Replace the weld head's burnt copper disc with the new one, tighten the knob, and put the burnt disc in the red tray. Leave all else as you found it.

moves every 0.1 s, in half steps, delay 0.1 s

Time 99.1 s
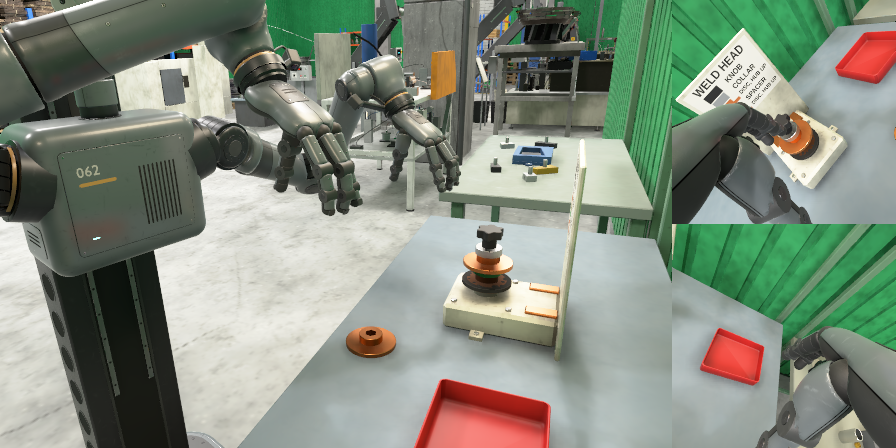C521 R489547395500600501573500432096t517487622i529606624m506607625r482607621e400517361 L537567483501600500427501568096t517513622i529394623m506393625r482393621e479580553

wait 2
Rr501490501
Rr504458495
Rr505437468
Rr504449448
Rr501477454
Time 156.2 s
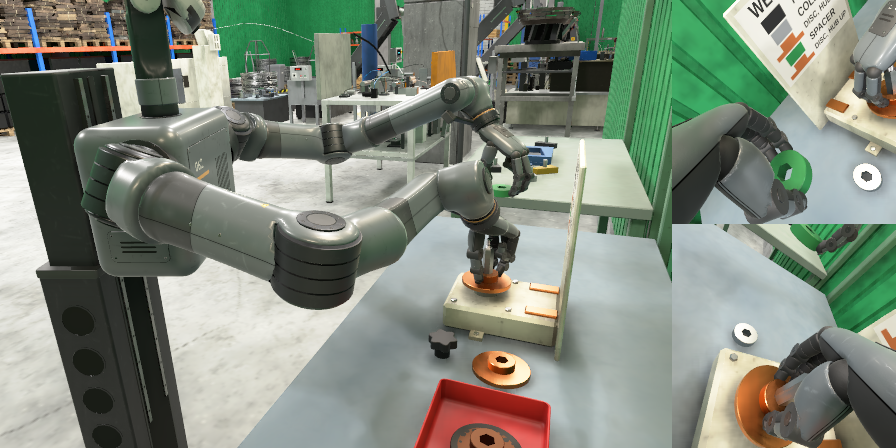C521 R566608458500600500577500563033t517519623i526569625m506568624r486542556e490559372 L587579508500600500428500570042t517484624i526425625m506425624r486457556e494562557

R499498498t501510499i500495499m500495499 L493500486
R499496498t500499500i500501500m500501500 L494498483
Rt500499500i500501500m500501500 L494498483
Rt500499500i500502500m500502500 L493498481
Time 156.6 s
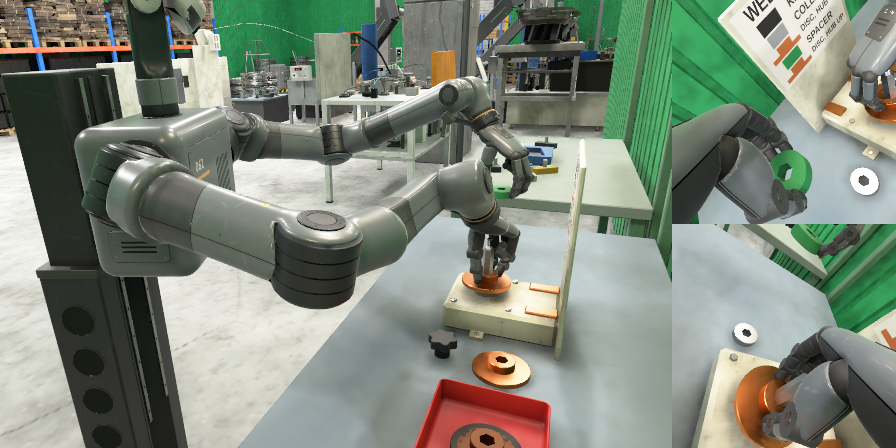C521 R566608458500600500577500564036t517517624i526571625m506569625r486542556e490559372 L586579505500600500428500570042t517484624i526425625m506425624r486457556e494563557

Rt500499500i500502500m500502500 L490500480
Rt500496500i500505500m500507500r500499502 L488498477
R498496501t500492500i501510500m500511500r500499505 L488498470
R498476501t500494500m500510500r500499505 L488500468
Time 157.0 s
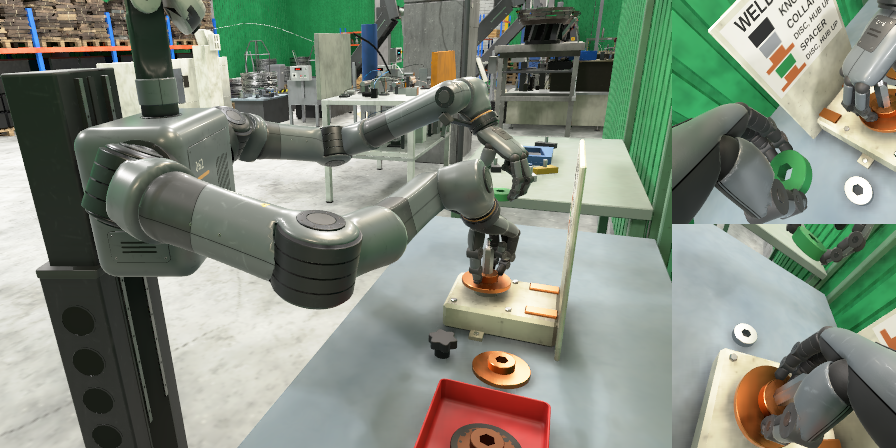C521 R566608458500600500577500563043t517514624i526575625m506574625r487542557e490559372 L584579500500600500428500570042t517484624i526425625m506425624r486457556e494564557

R500454500t500497500r500499506e503472496 L488500468
R500432500r500499505 L487498469
R500418496t500501500r500499504 L486498467
R505426479r500500503 L486498467
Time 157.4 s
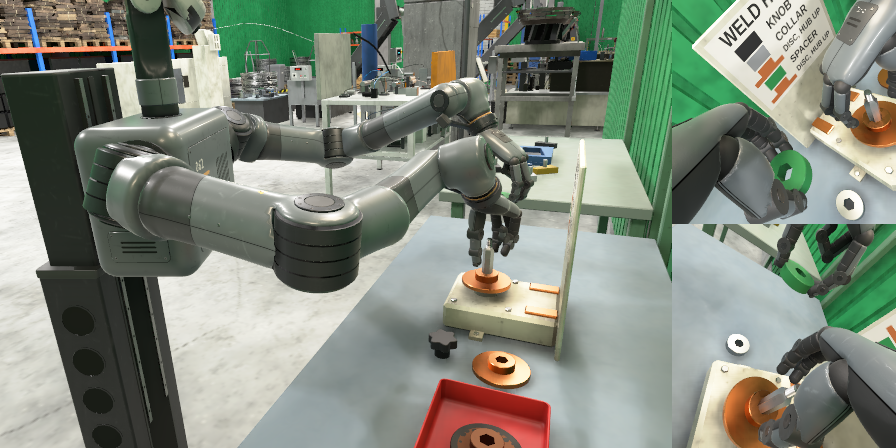C521 R566594457500600500577500563055t517510624i527582625m506582625r487540565e491552372 L581579492500600500428500570042t517484624i526425625m506425624r486457556e495565555

R511450459 L486498467
R514496435500502500500 L488500466
R513538418500504500500 L487500464
R503560411501504502500 L487500464
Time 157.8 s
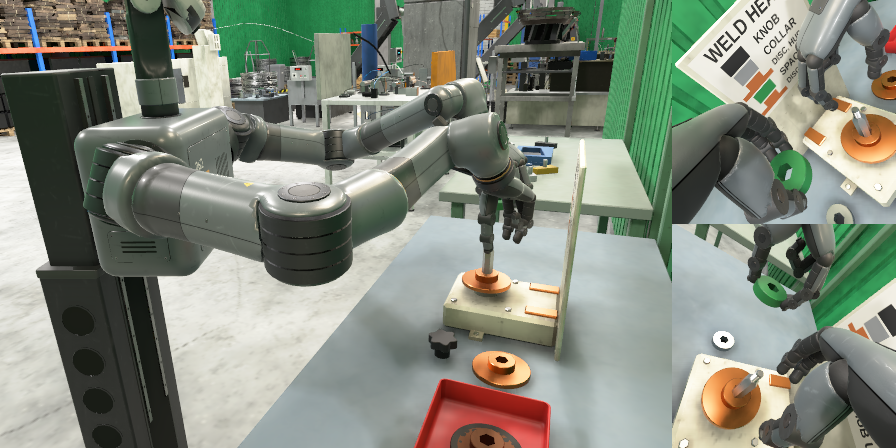C521 R568592444500600500578500562055t517511624i527582625m506583625r487540567e487551365 L578579485500600500428500570042t517484624i526425625m506425624r486457556e496566553

R492562412500504500500e455514444 L486498467
R481564416500504500500 L486498467
R473564419500504500500 L486498467
R472564422 L486500467
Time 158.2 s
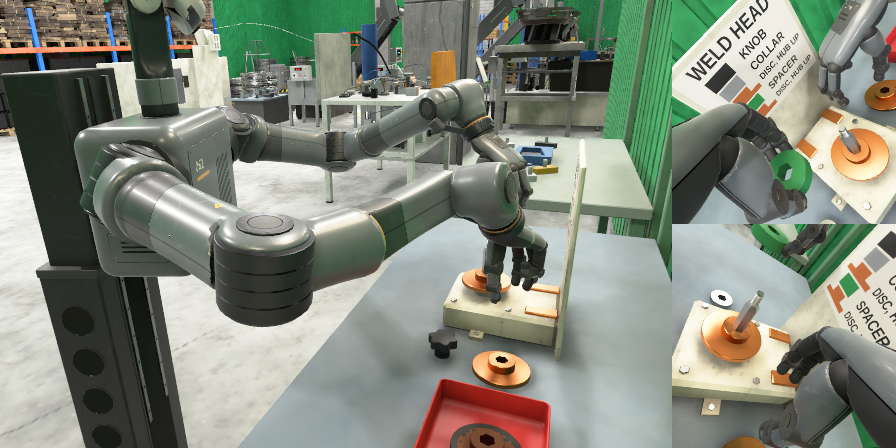C521 R564606426500600500580500560055t517511624i527582625m506583625r487540567e476555353 L574579477500600500428500570042t517484624i526425625m506425624r486457556e497566550

R475562427500502500500 L486500467
R482554451 L487500469
R489544474500502500500 L487500469
R496526491 L488500470
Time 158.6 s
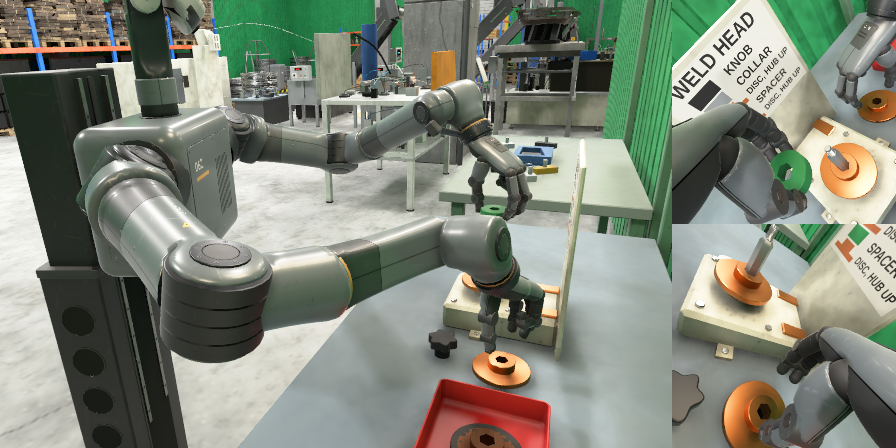C521 R560617414500600500581499559055t517511624i527582625m506582625r487540567e469557348 L572579470500600500428500570042t517484624i526425625m506425624r486457556e498567548

L489500470
L488500468
L488500470
L489504479
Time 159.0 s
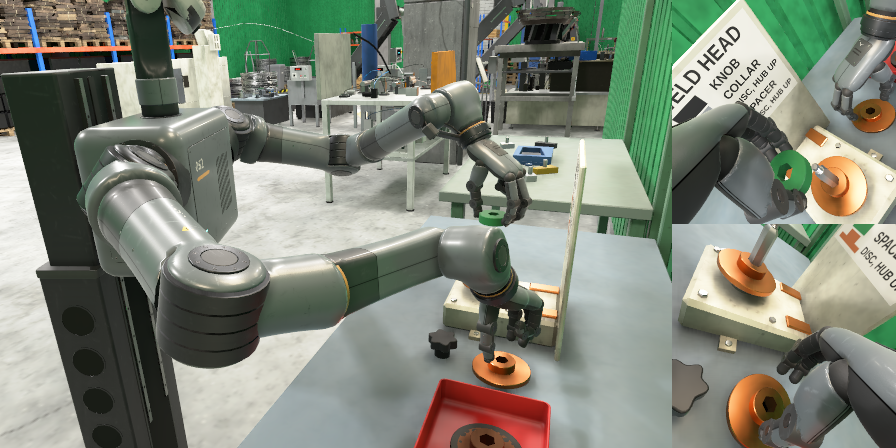C521 R560619414501600500581499559055t517511624i527582625m506582625r487540567e468559348 L569579463500600500428500570042t517484624i526425625m506425624r486457556e499567544

L493508486
L495510489
L496510491
L496512493
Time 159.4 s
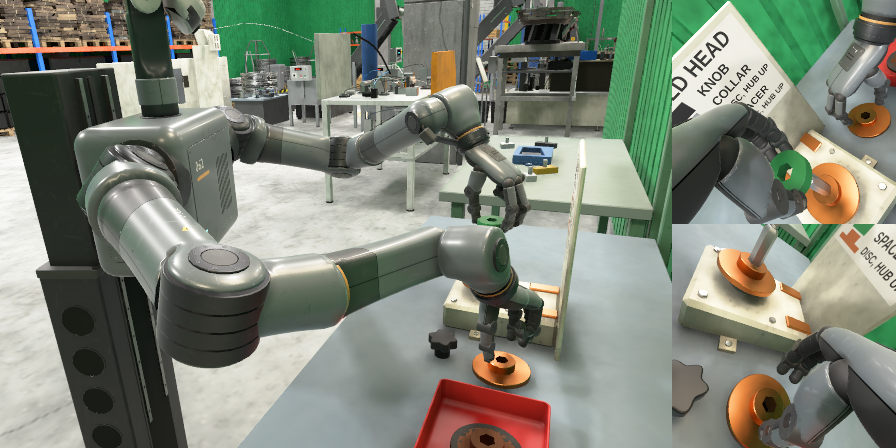C521 R560619414500600500581500559055t517511624i527582625m506582625r487540567e468559348 L568581460500600500428500570042t517484624i526425625m506425624r486457556e500569543

L496512493
hold
hold
L500498500
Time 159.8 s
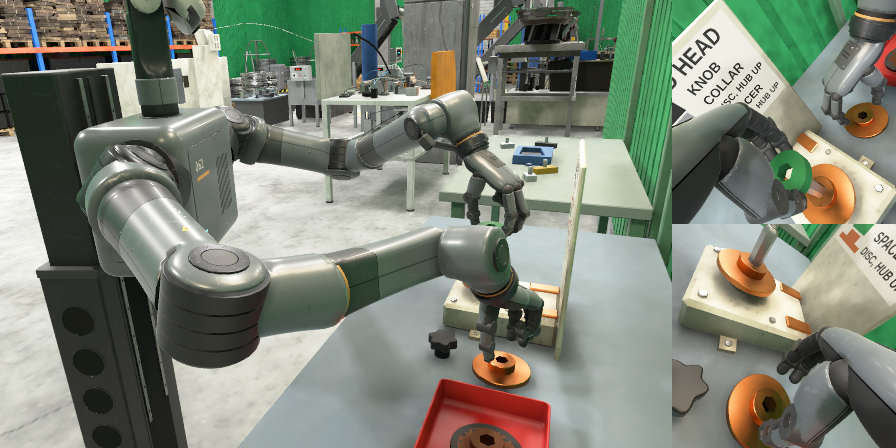C521 R560619414501600500581499559055t517511624i527582625m506582625r487540567e468559348 L567583459500600500428500570042t517484624i526425625m506425624r486457556e499569543

hold
R500502500t500503500i500497500m500497500 L500500500
R499510498t500505500i500495500m500494500 L497510499
R499518498t500505500 L497522499500502500500
R499524498500502500500t500504500i500495500m500494500 L497528499
R500526500t500504500i499495500m500494500 L500528500t503461488i499519496
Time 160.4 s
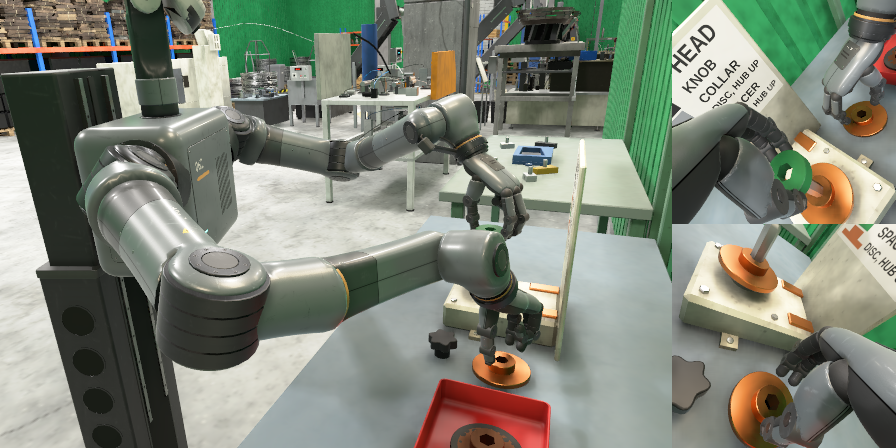C521 R559622414500600500581500559045t517515624i526577625m506577625r487540567e468560348 L567586459500600500429500570042t517484624i526425625m506425624r486457556e498571543

R498522501t500504500i499494500m500494500 L500528500
R498516501t500504500i499494500m500494500 L500530500
Rt500499500i499494500m500494500 L498536501
Rt500507499i500496499m500496498 L498542501
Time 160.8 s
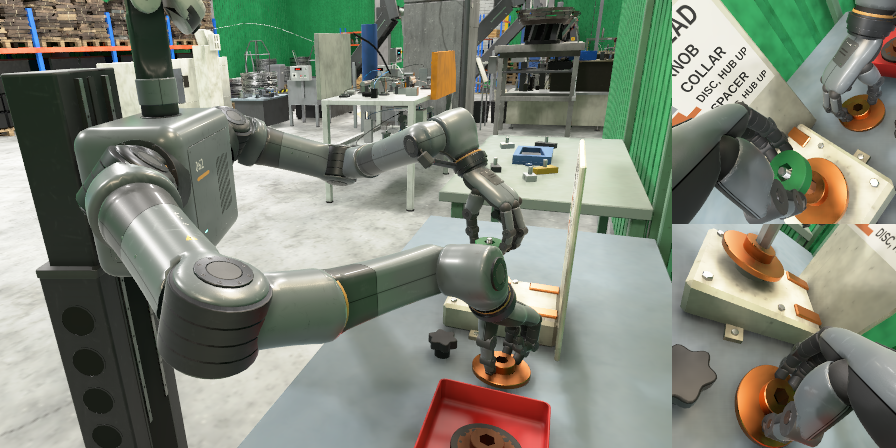C521 R559626414501600500581499558037t517518624i526572625m506571625r487540567e468562348 L567592459500600500429500571042t517484624i526425625m506425624r486457556e497573544

Rt502522495i499490497m500490496r500500497 L500540500
Rt504537488i499485495m500485493 L500536500
Rt504539487i499482495m500483493r500500497 L499526498
Rt505539486i498480494m500481492r500500497 L500518500
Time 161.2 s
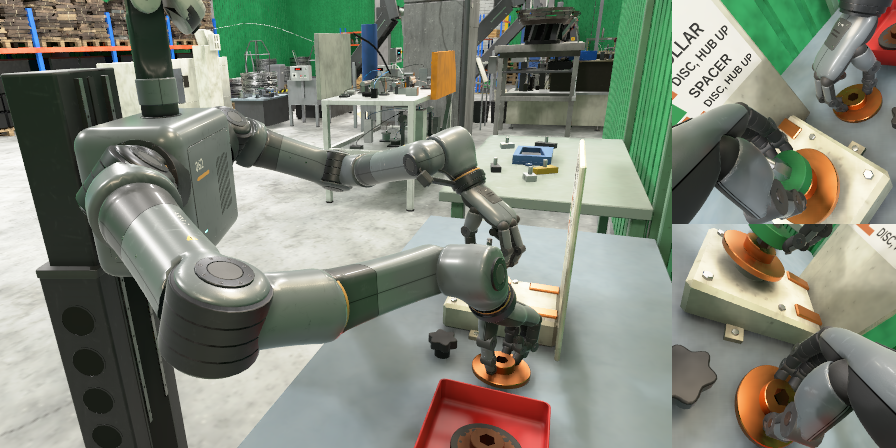C521 R559626414500600500581500558033t516520623i526570624m506569624r487540564e468562348 L567601459500600501429500571042t516484623i526425625m506425624r486457556e495578544

Rr500500497 L500510500
Rr500500497
Rt504532490i499483495m500484494r500500497
Rt504529492i499484496m500485495
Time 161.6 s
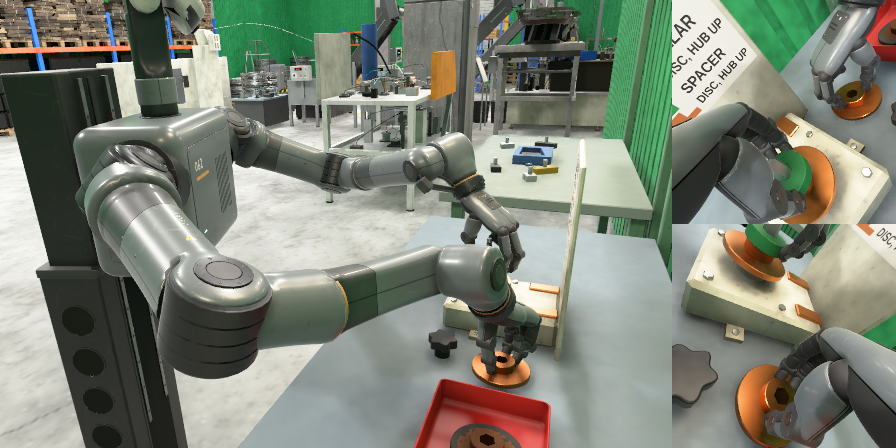C521 R559626414500600500581500558032t516521623i526570625m506569624r487540561e468562348 L567603459501600500429500571042t516484623i526425625m506425624r486457556e495578544

Rt504533490i499483495m500484494r500501497
Rt505536488i498481495m500482493
Rt505538486i498480494m500481492
Rr500501499
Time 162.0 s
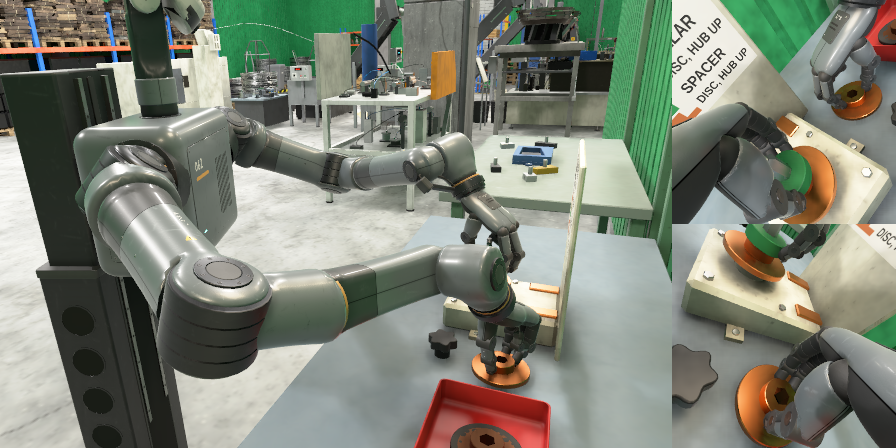C521 R559626414500600500581500558032t516520623i526570625m506569625r487542557e468562348 L567603459500600500429500571042t516484623i526425625m506425624r486457556e495578544

Lt504470493i499514497m500517494
R500492500 L500502500t501489499i500505500m500506499
R500484500 L500500500t500501500i500499500m500499500
R503474501t504534488i498481494m500483493r500501500 Lt500501500
R502466504t505538486i498479493m500481492e504478498 Lt500501500i500498500m500498500
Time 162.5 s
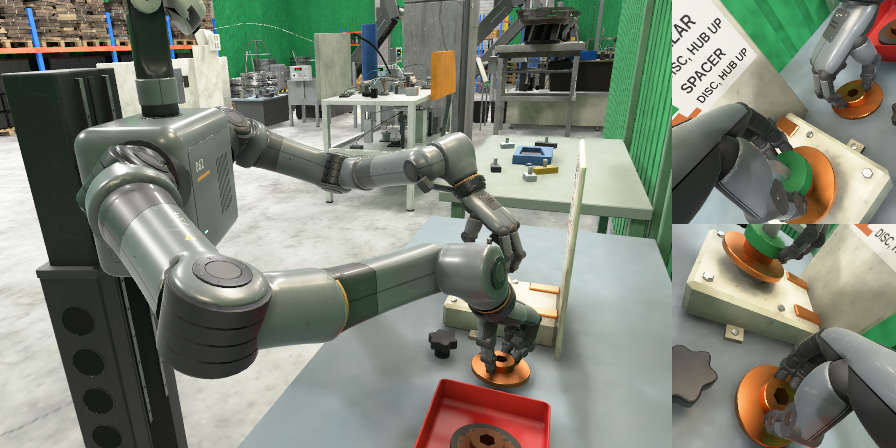C521 R559624414500600500581500558033t516520623i526570625m506569625r486542557e468561348 L567603459500600501429500571047t516487624i526424625m506423624r486457556e495578544

R500458509 Lt500501500i500497500m500498500
R501452511 Lt500505500i501494500m500494500r500501502
R502452513 Lt500508500i501490500m500489500r500501505
R501454515 L498496501t501506500i501493500m500492500r500501506
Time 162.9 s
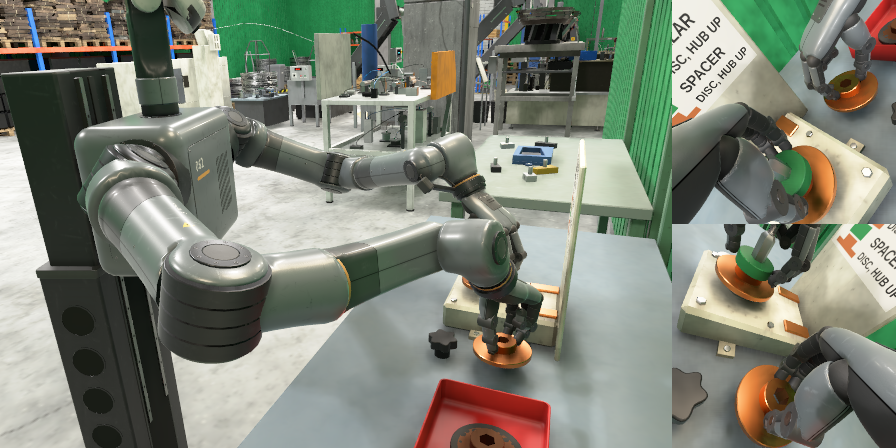C521 R560616415500600500581500558032t516520623i526570625m506569625r486543557e468557348 L567603459500600501429500571054t516490624i527420625m506419625r486458557e495578544

R500454522 L498478501t501502500m500497500r500501505
R501456529 L498458501m500501500r500501505
R503458532 L498440501t500499500r500501504
R503460532 L500430504t500499500r500501503
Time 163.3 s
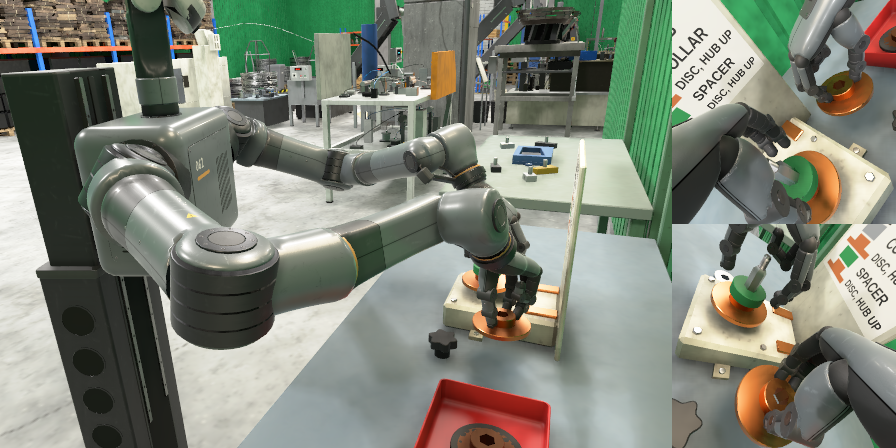C521 R560607420500600500581499558032t516520623i526570625m506569625r486543557e471555349 L567597459500600500429500571063t517493624i527414625m506414625r487459564e496576544

R502460530 L504442518
R502460530 L509468536r500500501
R503458532 L515512553
R502460535 L519550564e476512537
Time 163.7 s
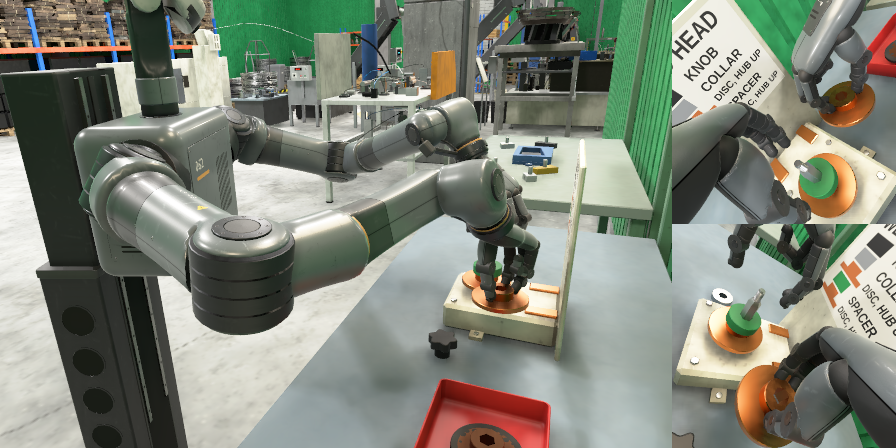C521 R561599427500600500581499558032t516520623i526570625m506569625r486543557e475553352 L569587464500600500429500571062t517493624i527414625m506414625r487460566e498571545

R503460534 L519566569
R503460532 L518566567498498501500
R502460530 L517564565
R503462532 L517564565
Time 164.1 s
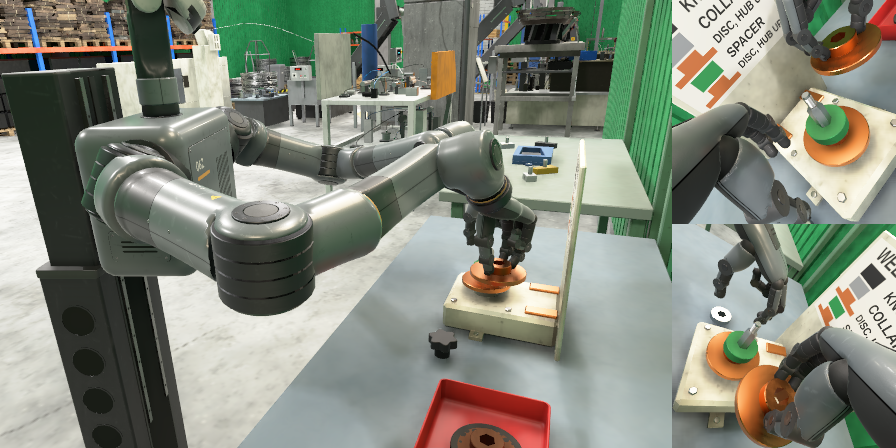C521 R563590435500600500581499558032t516520623i526570625m506569625r486543557e480550357 L574603481499600500428500570062t517493624i527414625m506414625r487459567e490576555

R502464535e523482524 L518562563
R503464538500498500500e521478523 L514560555
R503466537e521482525 L508552538
R501468538e522488527 L504540518
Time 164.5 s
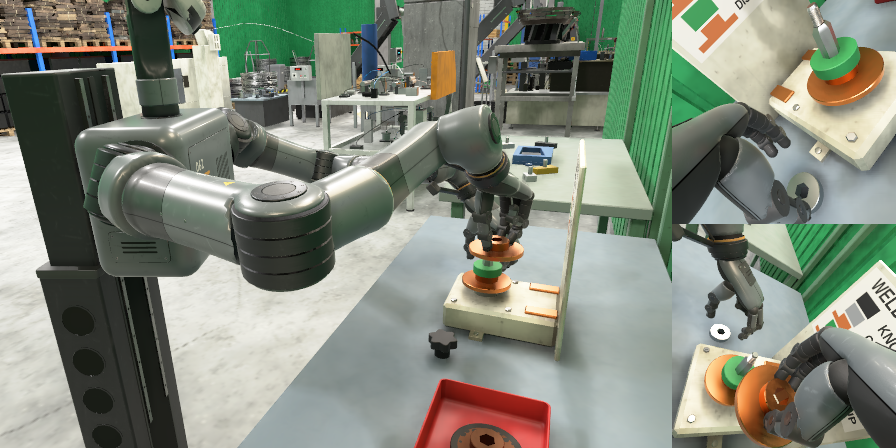C521 R564584442500600500581500559032t516520623i526570625m506569625r486543557e484547360 L577615492499600500429500570062t517493624i527414625m506414625r487459567e486579558

R503474538 L500520504
R503486538
R503490541
R503490541
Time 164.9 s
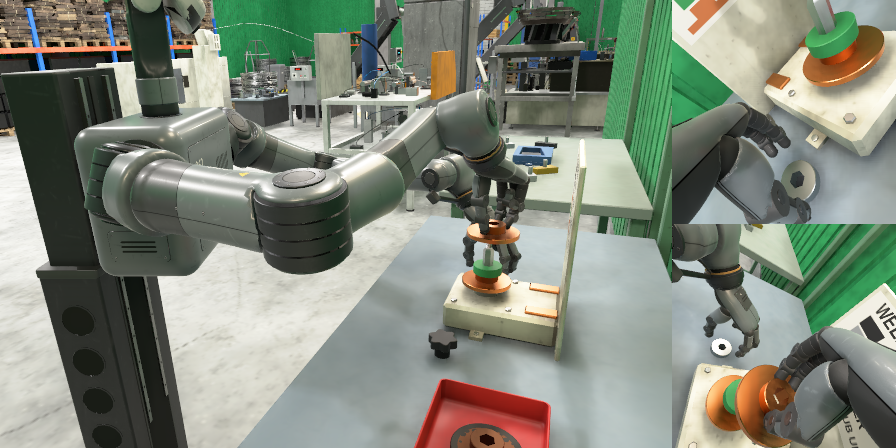C521 R565580452500600500581500559032t516520623i526570625m506569625r486543557e489546368 L578619493499600500429500570062t517493624i527414625m506414625r487459567e485580558

R501500529
R500508513
R500512509 L499498498
R500510509
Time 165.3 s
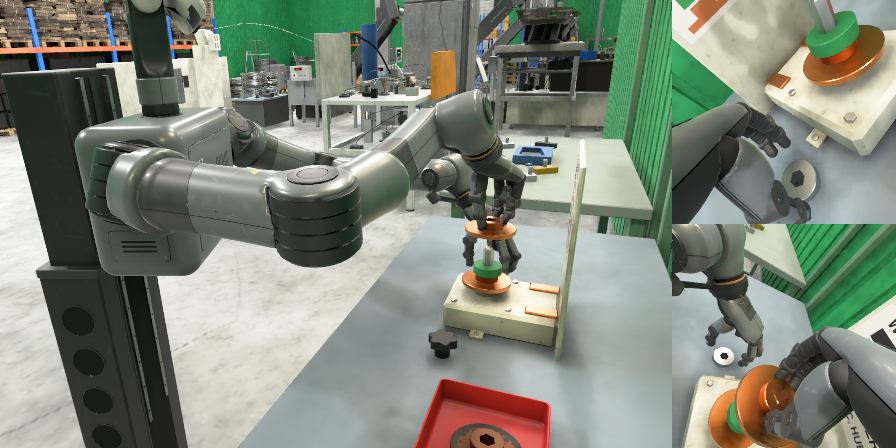C521 R566582457500600500581500559032t516520623i526570625m506569625r486543557e491547372 L578619493500600500429500570062t517493624i527414625m506414625r487459567e485580558

R498504505
R498498501
hold
hold
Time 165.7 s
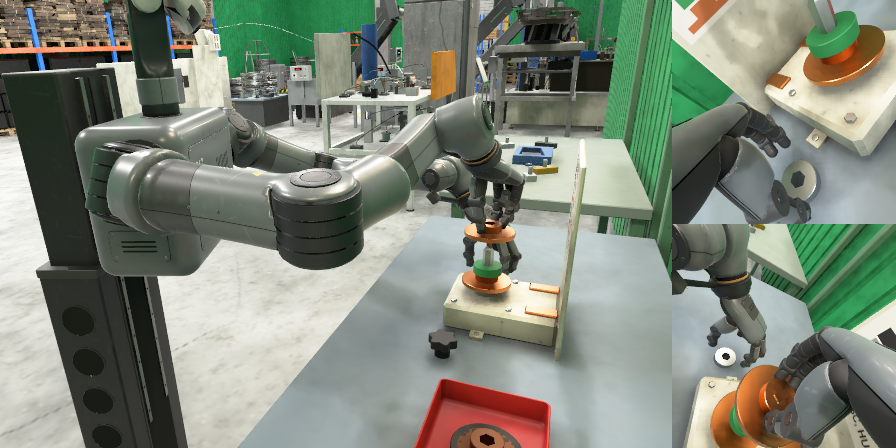C521 R566584458500600500581500559032t516520623i526570625m506569625r486543557e491548372 L578619493499600500429500570062t517493624i527414625m506414625r487459567e485580558

hold
hold
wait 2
R500496500500494500500 L500508500t500495500i500503500m500505500
R500500500500490500500 L500518500500502500500
